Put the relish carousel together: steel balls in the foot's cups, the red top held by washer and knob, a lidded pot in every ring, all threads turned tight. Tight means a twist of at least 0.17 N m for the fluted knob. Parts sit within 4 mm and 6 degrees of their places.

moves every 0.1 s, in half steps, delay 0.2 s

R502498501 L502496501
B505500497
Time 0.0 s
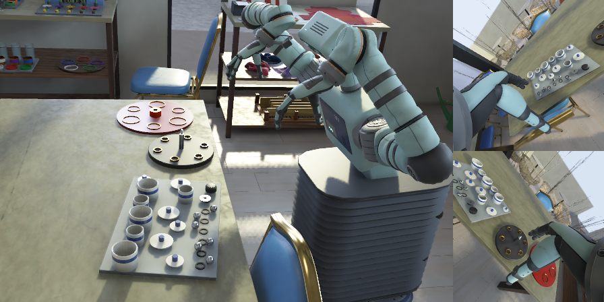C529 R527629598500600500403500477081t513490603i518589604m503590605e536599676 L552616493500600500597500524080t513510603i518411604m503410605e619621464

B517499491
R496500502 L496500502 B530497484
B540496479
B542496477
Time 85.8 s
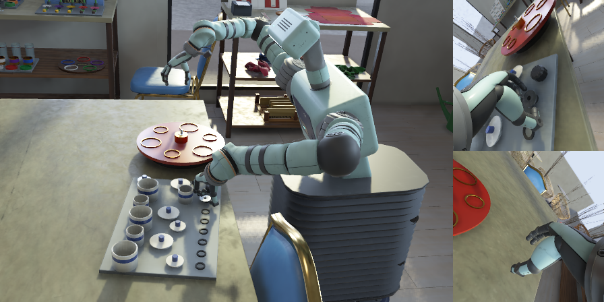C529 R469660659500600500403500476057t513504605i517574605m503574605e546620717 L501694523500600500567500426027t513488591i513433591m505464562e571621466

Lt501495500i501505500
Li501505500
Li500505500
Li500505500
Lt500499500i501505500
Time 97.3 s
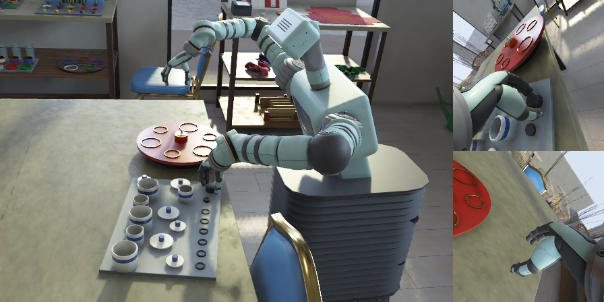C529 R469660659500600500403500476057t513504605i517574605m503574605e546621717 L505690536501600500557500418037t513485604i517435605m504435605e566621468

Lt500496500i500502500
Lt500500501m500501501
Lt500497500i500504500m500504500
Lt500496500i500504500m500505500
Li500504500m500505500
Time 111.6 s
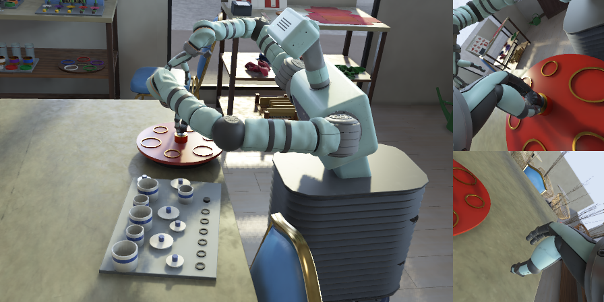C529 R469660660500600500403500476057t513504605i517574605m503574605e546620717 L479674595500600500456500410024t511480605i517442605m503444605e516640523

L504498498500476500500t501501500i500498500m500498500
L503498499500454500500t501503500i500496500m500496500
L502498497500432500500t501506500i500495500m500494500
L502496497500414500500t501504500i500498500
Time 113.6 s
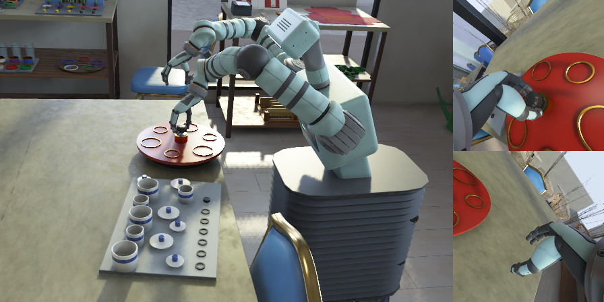C529 R469660660500600500403500476057t513504605i517574605m503574605e546621717 L479674595500600500563499578035t513485605i518437605m504437605e530601553

Lt500500499i500505500m500505500
Lt500501500i500499500m500506500
L503496499500500500500t501494499i499503499m500502499
Lt502485497i499508498m500503498
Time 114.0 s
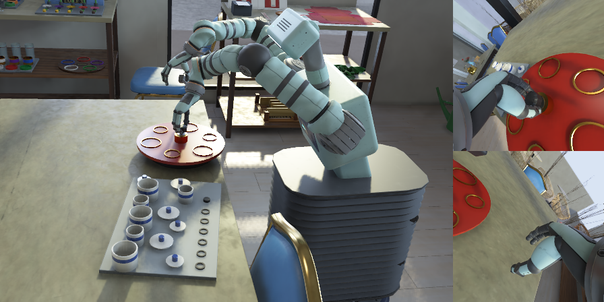C529 R469660659500600500403500476057t513504605i517574605m503574605e546621717 L479674595500600501546499589027t512482605i518441606m504443606e531602559

Lt502482495i499511497m500504497
Lt502485497i500509498m500504498
Li500510498
L504496498500504500500t502486497m500505499
L504496498500514500500m500505498
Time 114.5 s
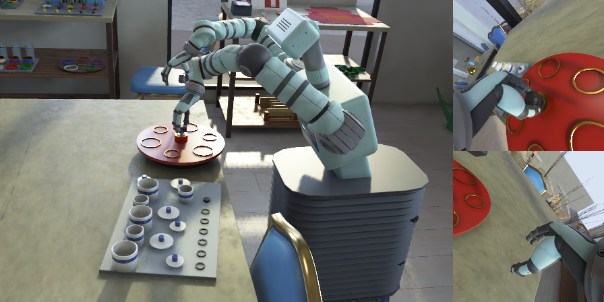C529 R469660660500600500403500476057t513504605i517574605m503574605e546621717 L479674596500600500546500589024t512479604i518442605m503443605e531603559

L501496498500536500500t501485496i499511497
L502498497500558500500
L502498497500578500500t501484495m500505498
L501498498500592500500t501482494i500513496m500506498
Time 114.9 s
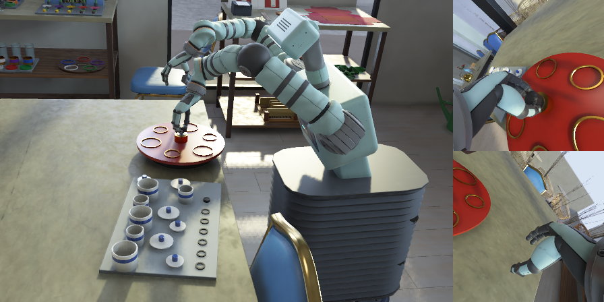C529 R469660660500600500403500476057t513504605i517574605m503574605e546621717 L479674595500600500558500581024t513479605i518442606m503443605e530601555

L504498498501596498500t501481494
L504498498501598498500m501506498
L503498499503598499500t502482495
L504498498503598499500
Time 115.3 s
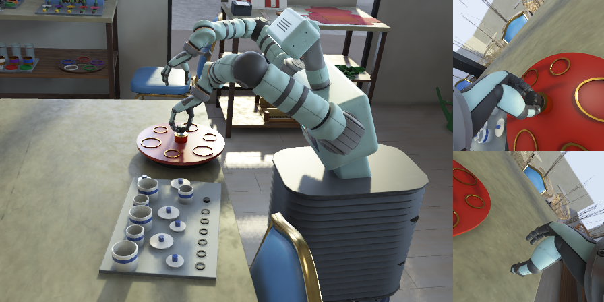C529 R469660659500600500403500476057t513504605i517574605m503574605e546621717 L479674595501600500596499528024t512479604i518442605m503443605e526603536

L504498498500598500500
L503498499500598500500
L503498499501598498500
L504498498501598498500
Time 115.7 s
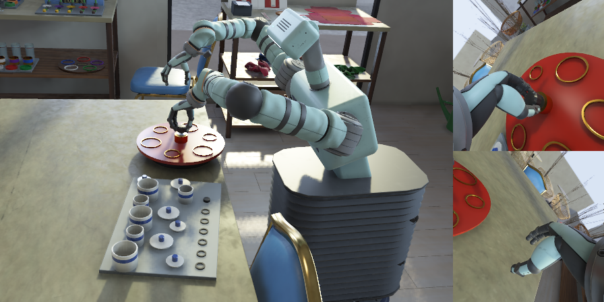C529 R469660659500600500403500476057t513504605i517574605m503574605e546621717 L479674595500600499589499454024t512479604i518442605m504443605e523616515

L504498498500598500500
L504498498500598500500
L504498498500598500500
L504498498502594501500
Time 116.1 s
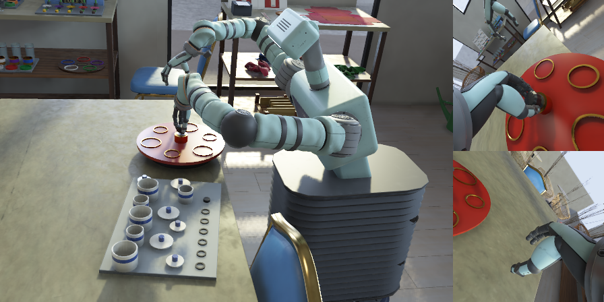C529 R469660660500600500403500476057t513504605i517574605m503574605e546621717 L479674595500600499534499406024t511479604i518442605m504443605e521631509

L504498498502580501500
L504498498500556500500t502488497i499509498m500505499
Lt501497500i500502500m500501500
L504496498499500502500t500501500i500499500m500499500
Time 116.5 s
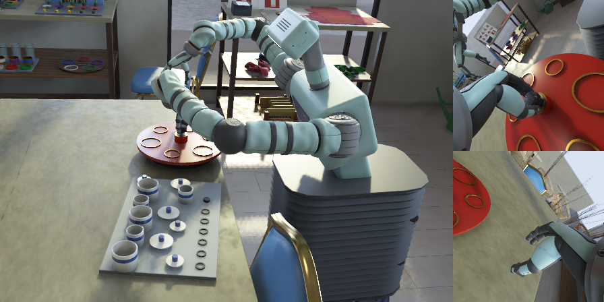C529 R469660660500600500403500476057t513504605i517574605m503574605e546621717 L479674595500600500466500406024t511479604i518442605m504443605e517641520

L504498498500492500500t500501500i500499500m500498500
L504498498500484500500t500501500i500498500m500498500
L503498499500466500500t501502500i500498500m500498500
L503498499500444500500t501506500i500495500m500495500
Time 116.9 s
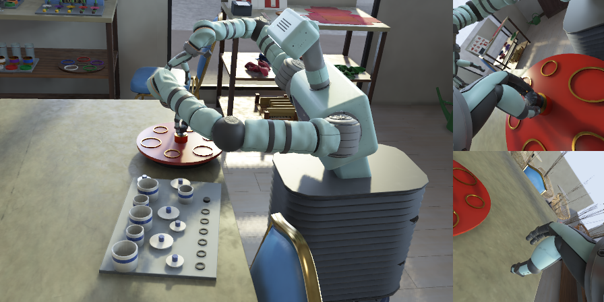C529 R469660659500600500403500476057t513504605i517574605m503574605e546621717 L479674595500600500458500409028t511481604i518440605m503441606e516641523

L504496498500422500500t502505500i500497500
L504496498499408502500
L503496499500404500500t501501500
L503494499502404501500
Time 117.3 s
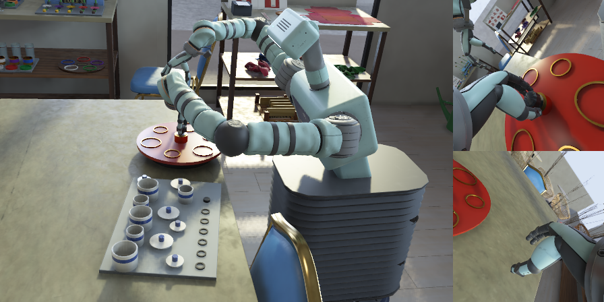C529 R469660659500600500403500476057t513504605i517574605m503574605e546621717 L479674595500600499499499400036t512485604i518436605m503437606e518639513

L501496498502404501500
L503496499500404500500
L503496499500404500500
L501494498502402501500
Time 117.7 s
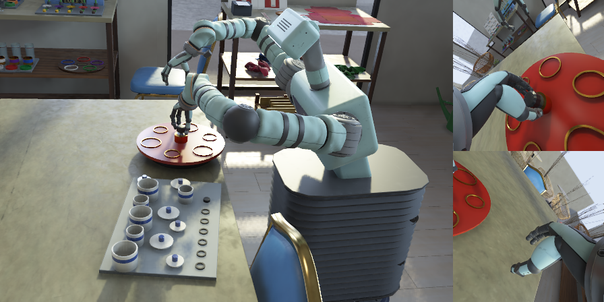C529 R469660660500600500403500476057t513504605i517574605m503574605e546621717 L479675595500600499567499425038t512486604i518436605m503436606e522624509

L501494498500402500500i499499500
L501496498500402500500
L502496501499402502500
L503496499497402501500
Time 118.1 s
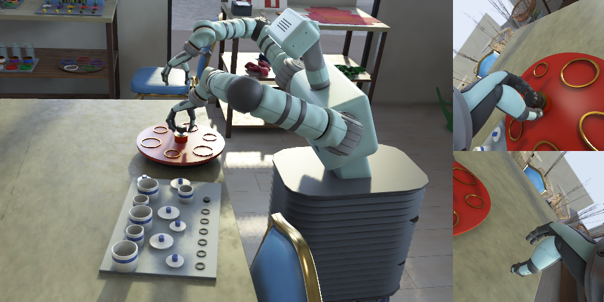C529 R469660659500600500403500476057t513504605i517574605m503574605e546621717 L479674595501600500600499490038t512486604i518436605m503436606e524610523

L503496499498402499500
L504496500500408500500t500496500i500504500m500505500
L504496500500428500500t500495500i500505500m500506500
L503496499498450499500t500495500i500506500m500506500
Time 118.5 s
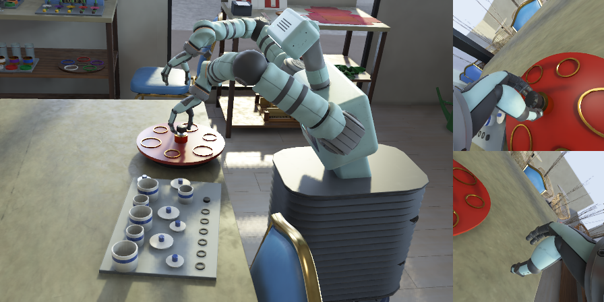C529 R469660660500600500403500476057t513504605i517574605m503574605e546621717 L479674595500600501579499561038t512486604i517435605m503436606e527602546

L503496499498470499500t500495500i500506500m500506500
L503498499500486500500t500496500i500506500m500506500
Lt501501500i500501500m500506500
Lt501494499i500505499m500502499
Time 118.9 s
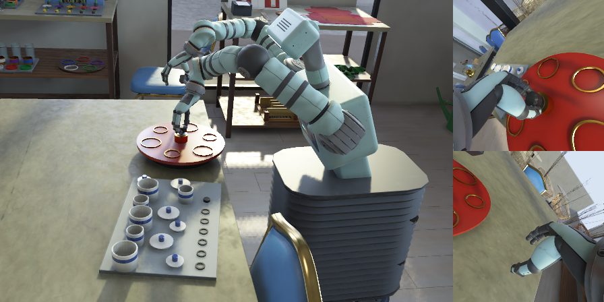C529 R469660659500600500403500476057t513504605i517574605m503574605e546621717 L479674595501600500548500588027t512482605i517441606m503443606e530603558

Lt502486497i500509498m500504498
Lt502479494i500513496m500506497
L503496499500502500500
L503496499500504500500i499515496m501508497
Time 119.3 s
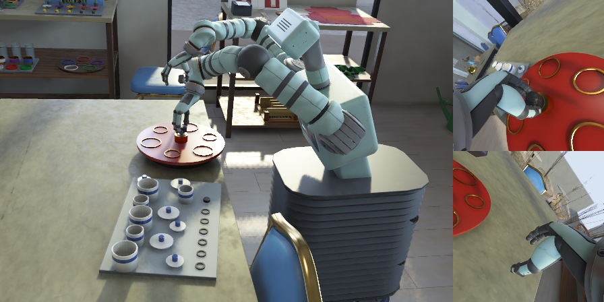C529 R469660659500600500403500476057t513504605i517574605m503574605e546621717 L479674595500600500546499589024t512480604i518442606m503444606e530603558

L503496499500514500500
L503496499500534500500
L503498499502556501500
L503498499502578501500
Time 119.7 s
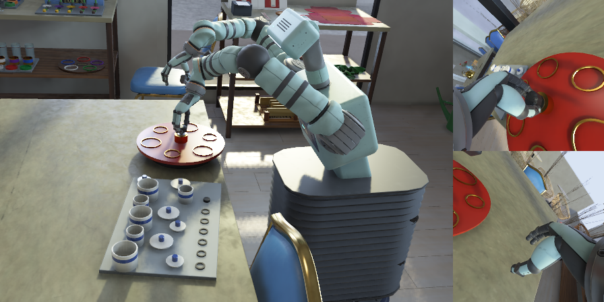C529 R469660659500600500403500476057t513504605i517574605m503574605e546621717 L479674595501600500554500584024t512480604i517442606m504444606e530603557

L503498499500592500500
L503498499501598498500
L503498499501598498500
L503498499501598498500
